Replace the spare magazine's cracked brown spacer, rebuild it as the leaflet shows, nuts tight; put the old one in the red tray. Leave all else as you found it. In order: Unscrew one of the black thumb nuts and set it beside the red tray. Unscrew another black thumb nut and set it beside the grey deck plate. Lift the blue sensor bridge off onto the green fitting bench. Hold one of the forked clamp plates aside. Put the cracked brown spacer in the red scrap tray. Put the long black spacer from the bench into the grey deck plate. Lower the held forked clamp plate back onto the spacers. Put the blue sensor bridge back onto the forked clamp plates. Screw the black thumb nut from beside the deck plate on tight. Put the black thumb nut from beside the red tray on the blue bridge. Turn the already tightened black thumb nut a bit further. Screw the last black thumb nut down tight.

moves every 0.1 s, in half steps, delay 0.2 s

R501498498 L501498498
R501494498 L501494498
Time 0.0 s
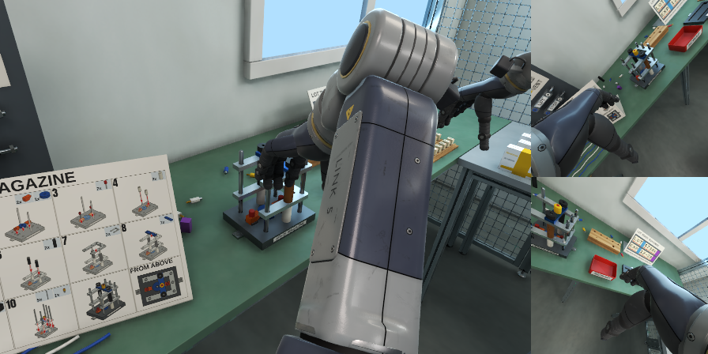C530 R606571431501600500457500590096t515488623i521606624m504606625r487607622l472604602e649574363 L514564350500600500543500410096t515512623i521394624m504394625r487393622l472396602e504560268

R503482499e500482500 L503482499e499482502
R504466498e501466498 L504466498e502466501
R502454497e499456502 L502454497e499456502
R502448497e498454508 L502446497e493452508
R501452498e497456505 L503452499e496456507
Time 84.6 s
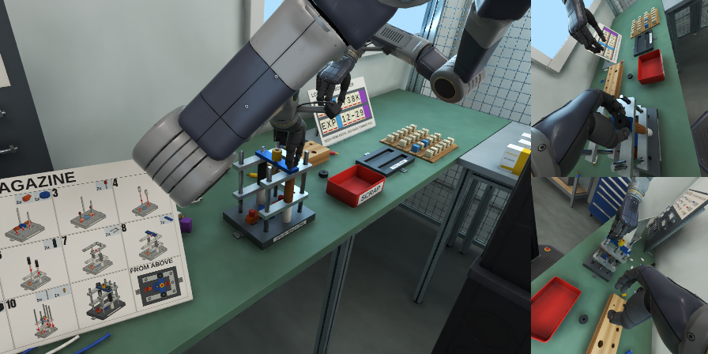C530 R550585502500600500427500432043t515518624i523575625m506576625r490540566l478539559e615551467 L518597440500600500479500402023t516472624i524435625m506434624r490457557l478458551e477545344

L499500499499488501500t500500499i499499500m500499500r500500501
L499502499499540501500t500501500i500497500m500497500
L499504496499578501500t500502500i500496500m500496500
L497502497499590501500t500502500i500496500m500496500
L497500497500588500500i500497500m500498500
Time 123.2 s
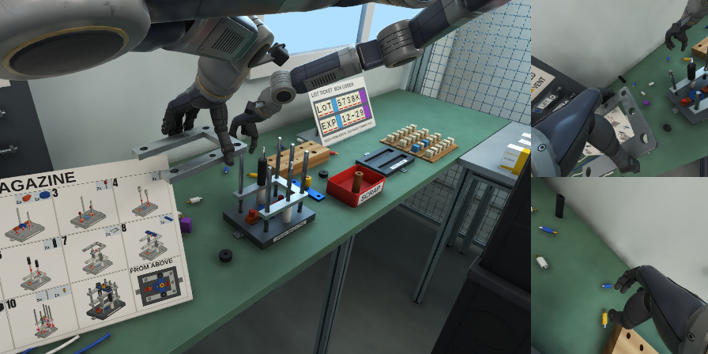C530 R486618498500600500419500558039t515519624i524574625m506574625r490540566l479539560e580535479 L474569397500600500568500427096t515523617i522383617m504384620r488384617l471391599e470498304

Lt497487504i500523507m499510502r500509503
B501502500
B503508500
B508516499
B512525499
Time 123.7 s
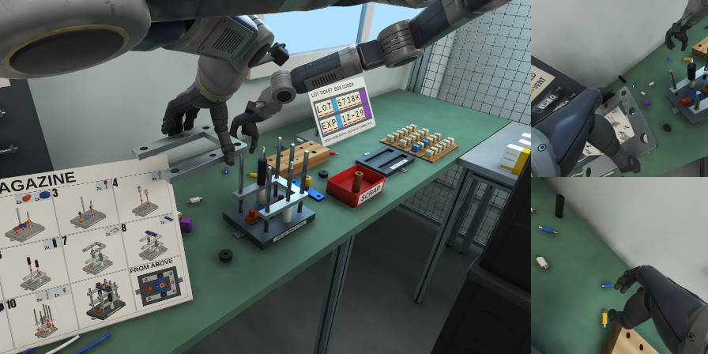C530 R486618498500600500419500558039t515519624i524574625m506574625r490540566l479539560e580535479 L473569397500600500568500427096t516523617i522383618m504384620r488384617l471391599e469498304

B516534499
B519542498
B523548497
B525552498
B526555498
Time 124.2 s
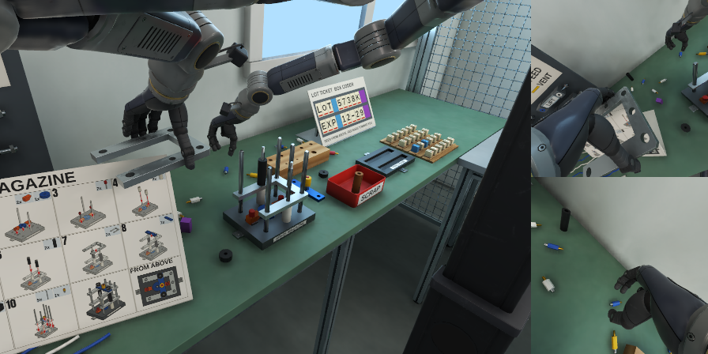C530 R468618493500600500419500559039t515519624i524574625m506574625r490540566l479539560e564535473 L455569392500600500568500426096t516523617i522383618m504384620r488384617l471391599e453498299

B527558497
B528559497
B528558498
B526555498
Lt495486504i500524507m500510502r501508503 B524552498
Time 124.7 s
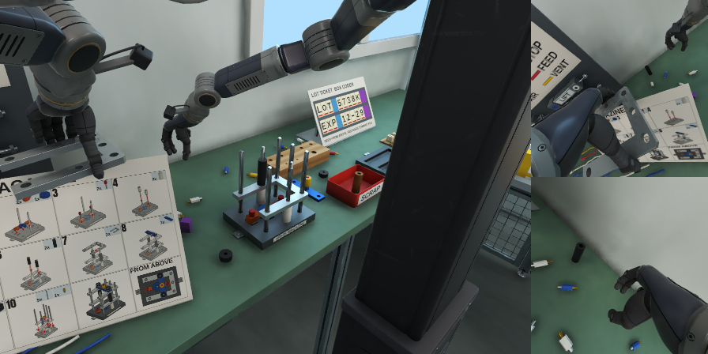C530 R436618483500600500420500559039t515519624i524574625m506574625r490540566l479539560e533535463 L422569382500600500567500426096t516523617i522383618m504384620r488384617l471391599e420498290

B522548498
B520541498
B516534498
B512526499
B508517499
